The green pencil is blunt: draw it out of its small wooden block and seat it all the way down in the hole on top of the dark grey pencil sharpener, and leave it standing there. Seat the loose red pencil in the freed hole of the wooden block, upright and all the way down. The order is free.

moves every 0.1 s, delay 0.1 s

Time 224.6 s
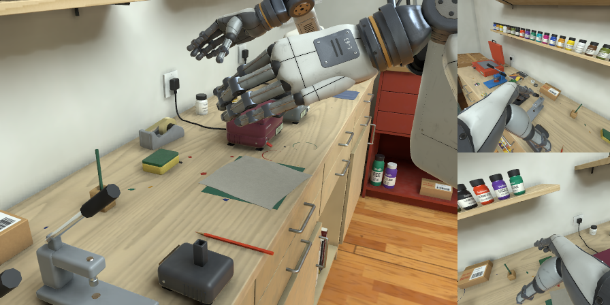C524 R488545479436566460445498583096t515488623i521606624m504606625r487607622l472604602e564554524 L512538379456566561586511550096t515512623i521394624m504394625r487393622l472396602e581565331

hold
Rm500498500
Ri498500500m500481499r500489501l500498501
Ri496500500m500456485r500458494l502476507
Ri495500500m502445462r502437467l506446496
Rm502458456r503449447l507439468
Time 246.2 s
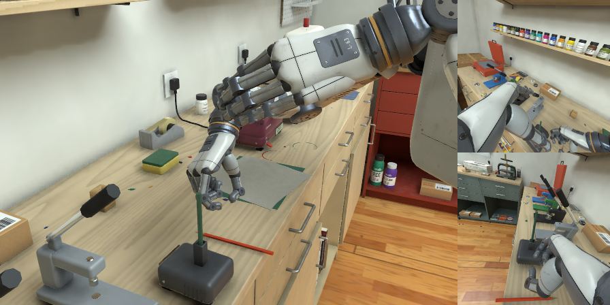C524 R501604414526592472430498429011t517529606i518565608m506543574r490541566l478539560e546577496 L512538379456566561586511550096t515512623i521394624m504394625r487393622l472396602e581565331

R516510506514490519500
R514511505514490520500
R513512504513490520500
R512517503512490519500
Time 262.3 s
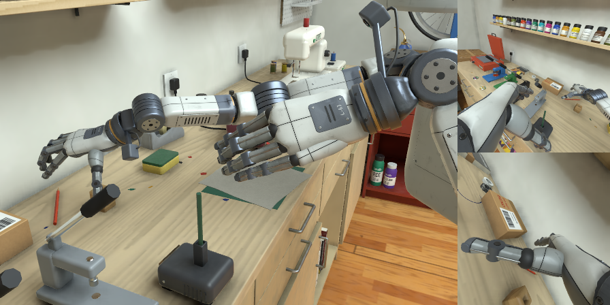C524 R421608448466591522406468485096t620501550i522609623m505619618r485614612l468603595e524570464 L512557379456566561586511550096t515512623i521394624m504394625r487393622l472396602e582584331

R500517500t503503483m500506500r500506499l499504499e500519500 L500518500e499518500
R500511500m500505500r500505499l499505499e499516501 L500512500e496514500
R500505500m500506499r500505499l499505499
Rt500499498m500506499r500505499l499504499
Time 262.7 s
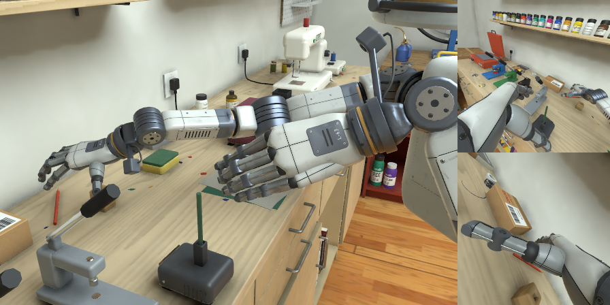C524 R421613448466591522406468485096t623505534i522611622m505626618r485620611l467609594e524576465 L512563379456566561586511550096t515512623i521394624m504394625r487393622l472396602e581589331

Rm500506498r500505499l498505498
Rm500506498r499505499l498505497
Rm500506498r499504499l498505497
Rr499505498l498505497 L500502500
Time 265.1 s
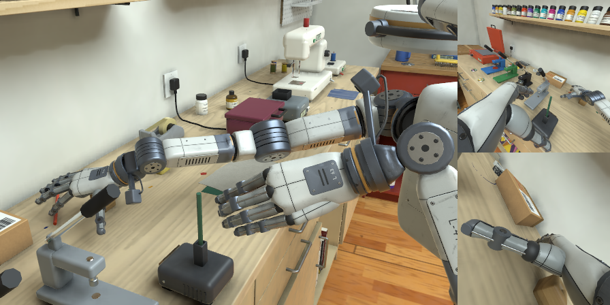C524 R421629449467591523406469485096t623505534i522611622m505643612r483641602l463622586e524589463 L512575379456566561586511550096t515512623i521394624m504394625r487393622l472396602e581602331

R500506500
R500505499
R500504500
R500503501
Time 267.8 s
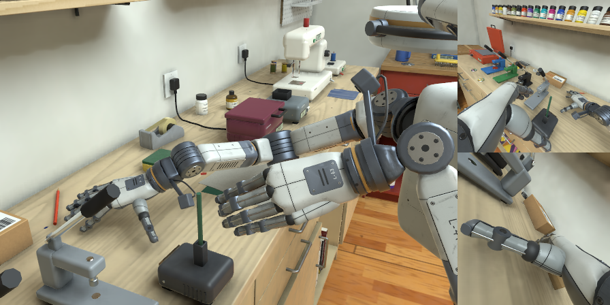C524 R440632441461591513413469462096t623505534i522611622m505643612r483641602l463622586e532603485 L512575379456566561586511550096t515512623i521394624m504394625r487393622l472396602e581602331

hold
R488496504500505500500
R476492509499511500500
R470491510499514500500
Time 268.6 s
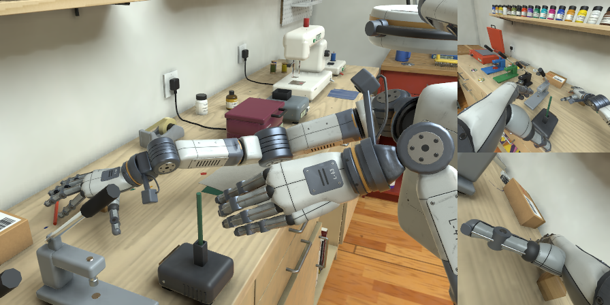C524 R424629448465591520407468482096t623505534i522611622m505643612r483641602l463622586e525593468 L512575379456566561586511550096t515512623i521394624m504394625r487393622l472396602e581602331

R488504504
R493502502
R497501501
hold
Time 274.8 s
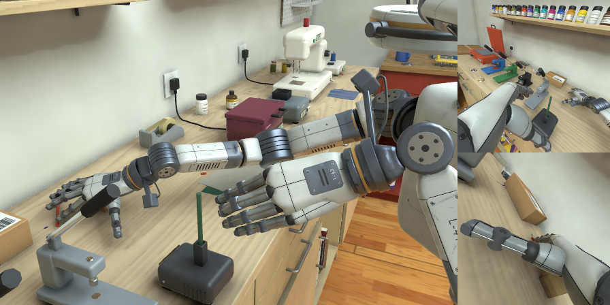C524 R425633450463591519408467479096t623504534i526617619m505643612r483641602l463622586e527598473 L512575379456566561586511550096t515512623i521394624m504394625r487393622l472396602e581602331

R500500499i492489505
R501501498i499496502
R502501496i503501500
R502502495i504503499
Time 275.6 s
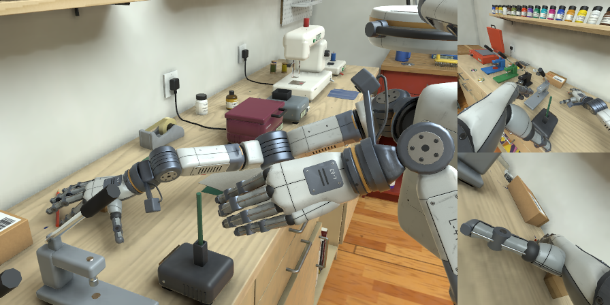C524 R427634446463591519408467479096t623504534i521610622m505643612r483641602l463622586e527599472 L512575379456566561586511550096t515512623i521394624m504394625r487393622l472396602e581602331

R504502492
R503502493i502500500
R503502494i502502499
R502502495i502504498
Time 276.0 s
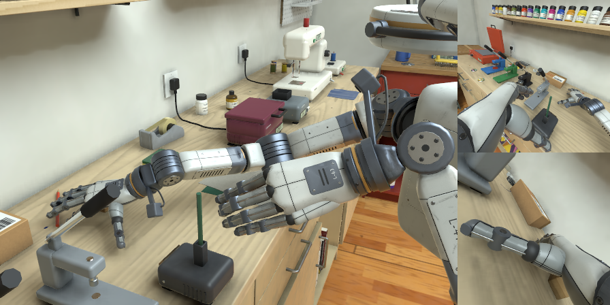C524 R429634443463591519408467479096t623504534i522611622m505643612r483641602l463622586e528600471 L512575379456566561586511550096t515512623i521394624m504394625r487393622l472396602e581602331

R501502497i502505498
Ri501506497
hold
Ri499501500
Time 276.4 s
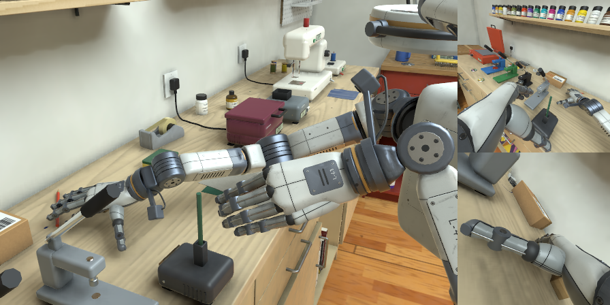C524 R429634442463591519408467479096t623504533i523615620m505643612r483641602l463622586e528601471 L512575379456566561586511550096t515512623i521394624m504394625r487393622l472396602e581602331

R499499501i498497501
R497493503i498496502
R495487507500501500500
R489488514500502500500i499498501
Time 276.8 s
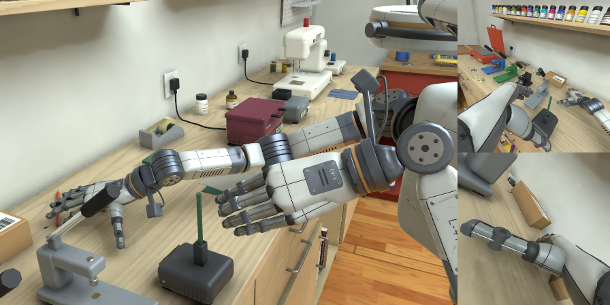C524 R428633443463591519408467479096t623504534i521613621m505643612r483641602l463622586e528600471 L512575379456566561586511550096t515512623i521394624m504394625r487393622l472396602e581602331

R485494518500503500500
R487499515500503500500
R491501510
R495502506
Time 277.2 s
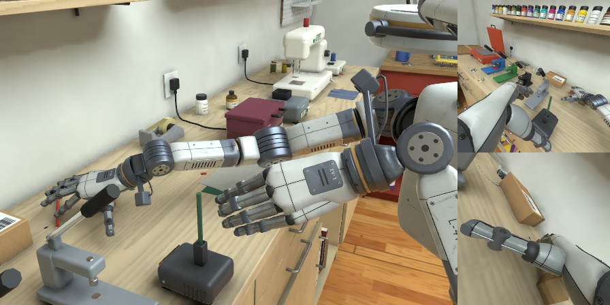C524 R423630450464591521407468483096t623504533i520611622m505643612r483641602l463622586e526595469 L512575379456566561586511550096t515512623i521394624m504394625r487393622l472396602e581602331

hold
hold
R500500500
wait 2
R500501500
R500503500
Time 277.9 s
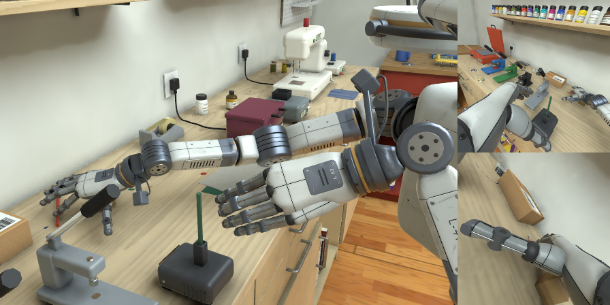C524 R422631451464591521407467483096t623504533i520611622m505643612r483641602l463622586e525594468 L512575379456566561586511550096t515512623i521394624m504394625r487393622l472396602e581602331

R500504500
hold
R500502500
hold
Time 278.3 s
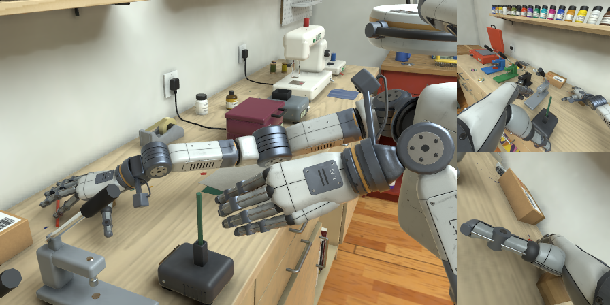C524 R422632451464591521407467483096t623504533i520611622m505643612r483641602l463622586e525594468 L512575379456566561586511550096t515512623i521394624m504394625r487393622l472396602e581602331

hold
R500500500
Ri500499500
hold
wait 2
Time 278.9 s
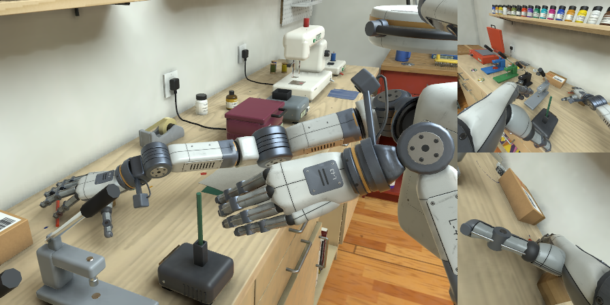C524 R422632451464591521407467483096t623504533i520611621m505643612r483641602l463622586e525594467 L512575379456566561586511550096t515512623i521394624m504394625r487393622l472396602e581602331

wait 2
R500501500
R500502500
R501502499
R501502498
R501502498500501500500
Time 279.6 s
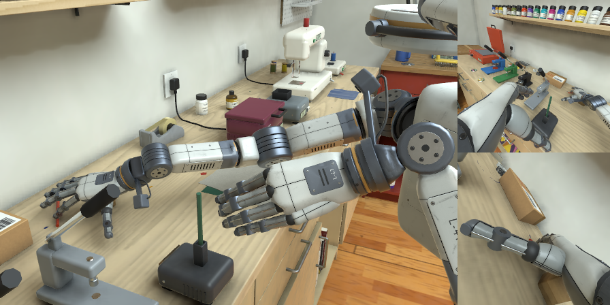C524 R422632450464591521407467483096t623504533i519612621m505643612r483641602l463622586e525595467 L512575379456566561586511550096t515512623i521394624m504394625r487393622l472396602e581602331

R501501496
R502501495
R502501494
R502501493
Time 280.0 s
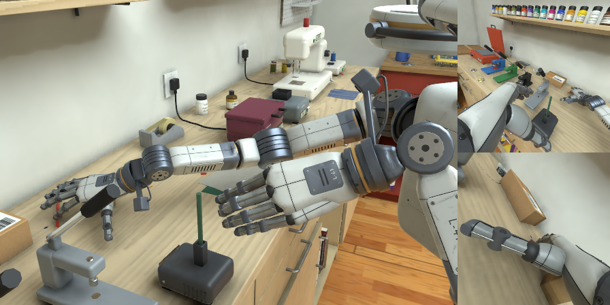C524 R423632448464591521407467484096t623504533i519612621m505643612r483641602l463622586e526595467 L512575379456566561586511550096t515512623i521394624m504394625r487393622l472396602e581602331

R503501492
R503501493
R502501495
R501501496
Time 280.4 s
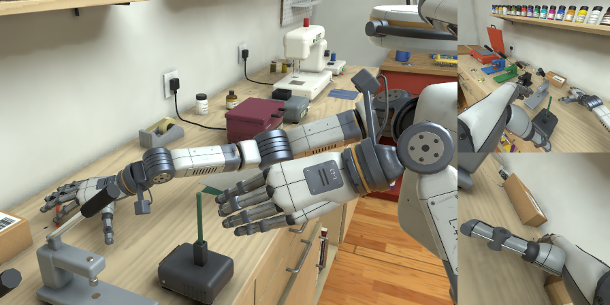C524 R424632446464591521407467484096t623504533i519612621m505643612r483641602l463622586e526596466 L512575379456566561586511550096t515512623i521394624m504394625r487393622l472396602e581602331

R501501497
hold
hold
R500498500
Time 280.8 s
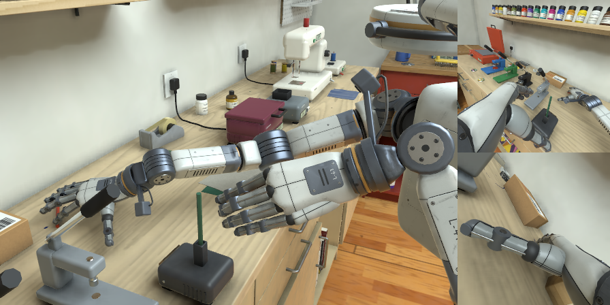C524 R424632445464591521407467483096t623504533i519612621m505643612r483641602l463622586e526596466 L512575379456566561586511550096t515512623i521394624m504394625r487393622l472396602e581602331

R499496501
R491496504
R485499506500499499500i500499501
R489502504
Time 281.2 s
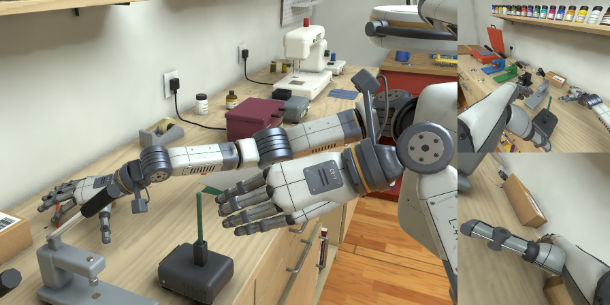C524 R421631446464591521407467483096t623504533i520611622m505643612r483641602l463622586e525594464 L512575379456566561586511550096t515512623i521394624m504394625r487393622l472396602e581602331

R497504501
R500504500
R500503501
R504499504500502497500
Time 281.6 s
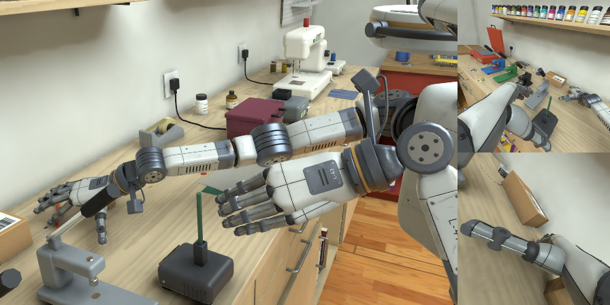C524 R420633447465591521407468483096t623504533i520610622m505643612r483641602l463622586e524590460 L512575379456566561586511550096t515512623i521394624m504394625r487393622l472396602e581602331

R509496508499504494500
R511495511497504492500i499499500
R511496512496504491500
R509495514496504490500
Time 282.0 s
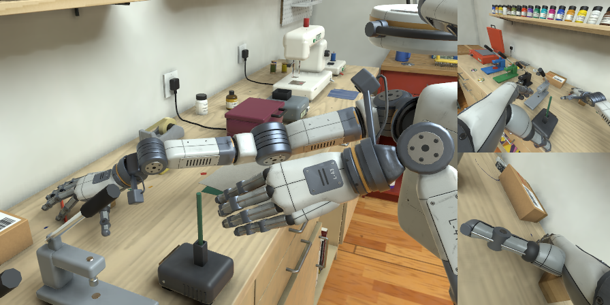C524 R424632450474594520404476489096t623504533i519609623m505643612r483641602l463622586e524591463 L512575379456566561586511550096t515512623i521394624m504394625r487393622l472396602e581602331

R506495515495503490500
R503496517493502493500
R501498518491502496500
R499500519491501499500
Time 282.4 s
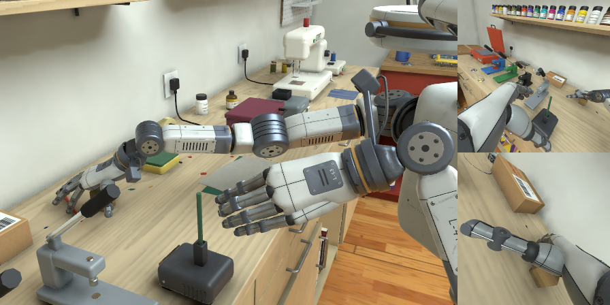C524 R427630457486598512401487495096t623504533i519610622m505643612r483641602l463622586e523587466 L512575379456566561586511550096t515512623i521394624m504394625r487393622l472396602e581602331

R497501519492500502500
R496502518494498503500
R496502518495496503500
R498502518497495503500
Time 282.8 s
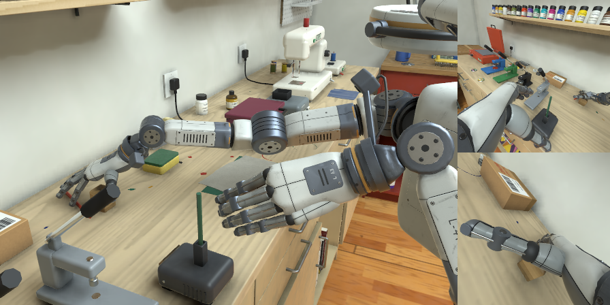C524 R425631465484599501401484495096t623504533i519610622m505643612r483641602l463622586e524587471 L512575379456566561586511550096t515512623i521394624m504394625r487393622l472396602e581602331

R501501518499495502500
R504501518500495502500
R505500516500496502500
R504501510500498501500
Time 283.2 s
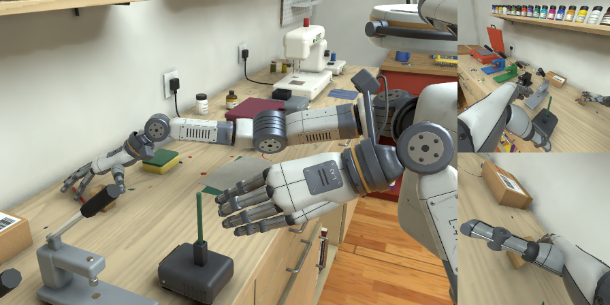C524 R426631472481598498403481488096t623504533i519610622m505643612r483641602l463622586e525589477 L512575379456566561586511550096t515512623i521394624m504394625r487393622l472396602e581602331

R501500503
hold
hold
R503501505500499500500
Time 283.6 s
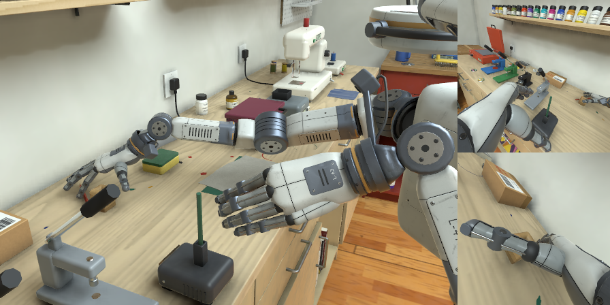C524 R427631474481598498403480487096t623504533i519610622m505643612r483641602l463622586e526591480 L512575379456566561586511550096t515512623i521394624m504394625r487393622l472396602e581602331

R507501510500498501500
R511501512
R513500511
R514499509500501499500
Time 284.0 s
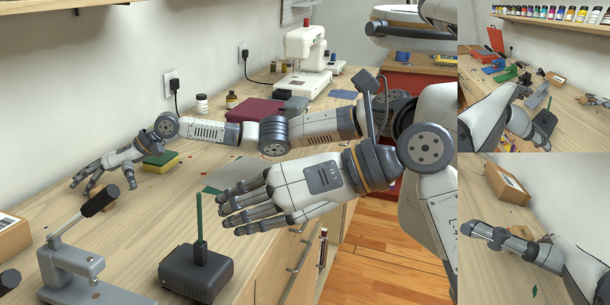C524 R430631478480598497403480485096t623504533i519610622m505643612r483641602l463622586e529595485 L512575379456566561586511550096t515512623i521394624m504394625r487393622l472396602e581602331

R515499507500502498500
R515499506500503498500
R515499505500504498500
R516499503500504497500
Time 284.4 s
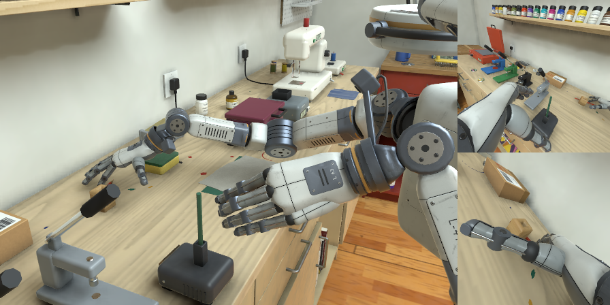C524 R438631481482598498402482489096t623504533i519610622m505643612r483641602l463622586e535600494 L512575379456566561586511550096t515512623i521394624m504394625r487393622l472396602e581602331

R516499501500504497500e509502514
R516499501500505497500
R516499501500506497500
R515499500500506497500
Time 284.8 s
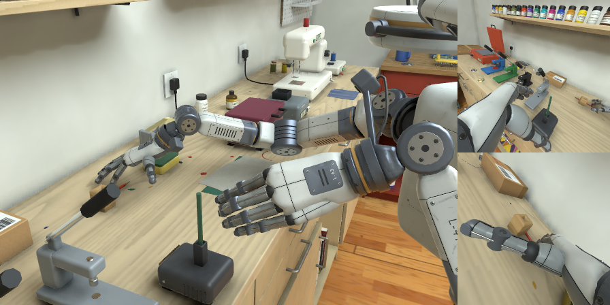C524 R445630481485599500401485496096t623504533i519610622m505643612r483641602l463622586e539601499 L512575379456566561586511550096t515512623i521394624m504394625r487393622l472396602e581602331

R514499499500505498500
R511499499500504498500
R507500499500503498500
R503500499
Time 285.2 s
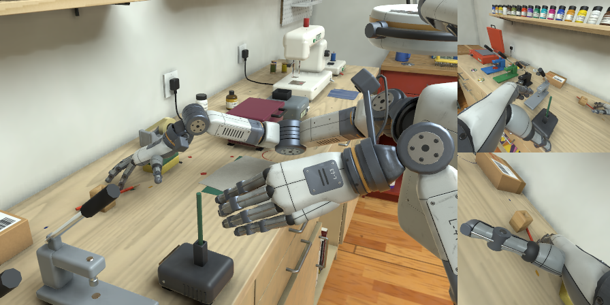C524 R450630480488599500401488502096t623504533i519610622m505643612r483641602l463622586e541602501 L512575379456566561586511550096t515512623i521394624m504394625r487393622l472396602e581602331

hold
hold
R500494500
R499487501
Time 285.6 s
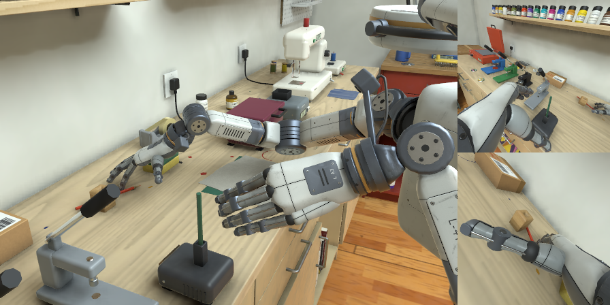C524 R450629480488599500401488503096t623504533i519610622m505643612r483641602l463622586e541602501 L512575379456566561586511550096t515512623i521394624m504394625r487393622l472396602e581602331

R499480501
R500476500
R501477499
R501483499
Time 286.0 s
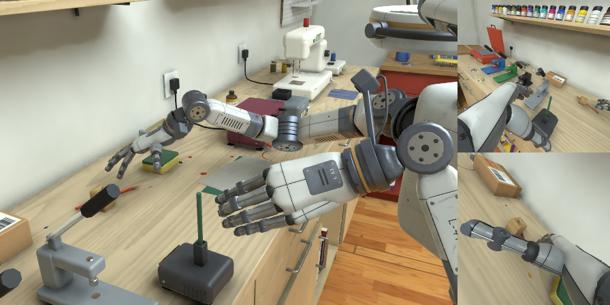C524 R450621481488599500401488503096t623504533i519610622m505643612r483641602l463622586e539599501 L512575379456566561586511550096t515512623i521394624m504394625r487393622l472396602e581602331

R501491499
hold
R500500500
hold
Rt500499502m500498501r500498502l500499502
Rt491489529i499499501m499465513r501465518l505471517
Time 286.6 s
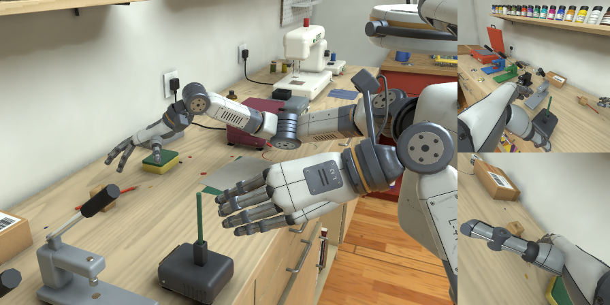C524 R450617480488599500401488503096t623504533i519610622m505643612r483641602l463622586e538598501 L512575379456566561586511550096t515512623i521394624m504394625r487393622l472396602e581602331

Rt471480556i498497501m500418499r505418507l513431509
Rt443478569i497496501m502409460r507406467l515422474
Rt416490559m502440449r505438450l508448459
Rt420502535l506485467
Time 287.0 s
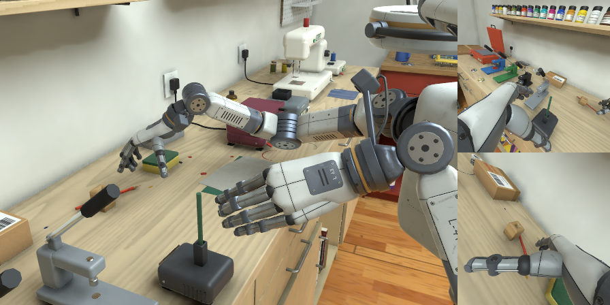C524 R450617480488599500401488503084t596486588i517607623m504562611r488560609l472554595e538598501 L512575379456566561586511550096t515512623i521394624m504394625r487393622l472396602e581602331

Rm500499490r501498487l504500488
Rt478505503m500500498r500500494l501500495
Rt493502500r500500495l501500497
hold
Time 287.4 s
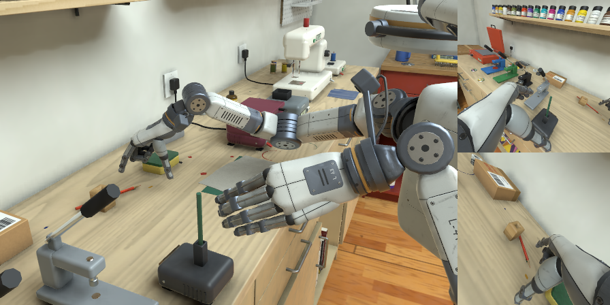C524 R450617480488599500401488503073t517487623i516606623m506544575r490540569l479539561e538598501 L512575379456566561586511550096t515512623i521394624m504394625r487393622l472396602e581602331

Rt499500500r500500499
hold
hold
hold
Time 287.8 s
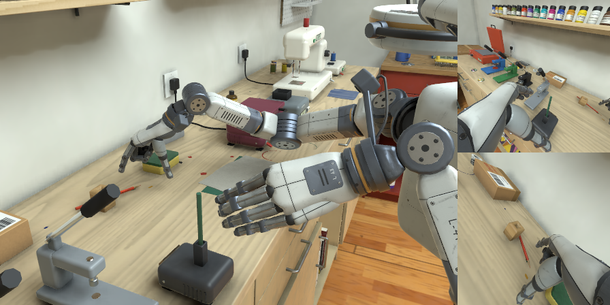C524 R450617480488599500401488503072t515488623i516606623m506544574r490540566l479539559e538598501 L512575379456566561586511550096t515512623i521394624m504394625r487393622l472396602e581602331

hold
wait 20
R496502499498505500500t500505501i499492502
R493504498496510500500t500512501i499481496
R491505498495511500500t500512501
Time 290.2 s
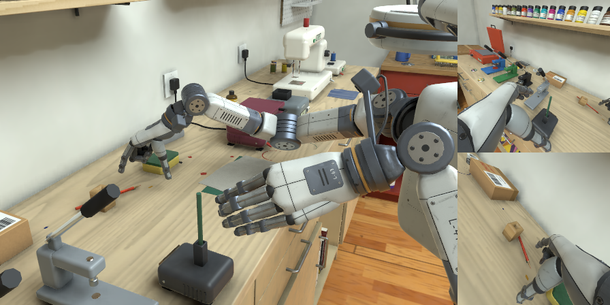C524 R449618480488599499401488508067t515490624i515601624m506544574r490540566l479539559e538598500 L512575379456566561586511550096t515512623i521394624m504394625r487393622l472396602e581602331

R491505499495511500500t500511499i500485488
R492504498495512501500t500511493i501488486
R492504497495512501500t500513485i501489489
R492505498495511500500t501511484i502490495
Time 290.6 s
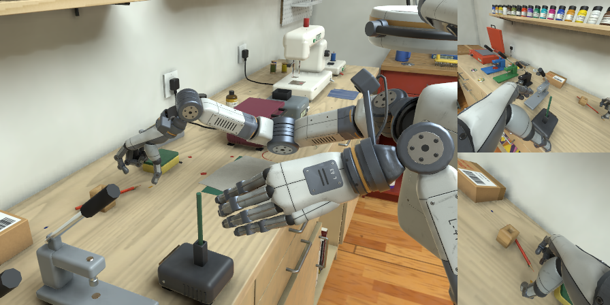C524 R445620479486599493405489529035t516510618i516576609m506544574r490540566l479539559e535599495 L512575379456566561586511550096t515512623i521394624m504394625r487393622l472396602e581602331

R492505498494511500500t501511489
R492505498495511500500t501511495i501495500
R491505498495512500500t501510498i501495500
R491505498495512501500t500505499i500498499
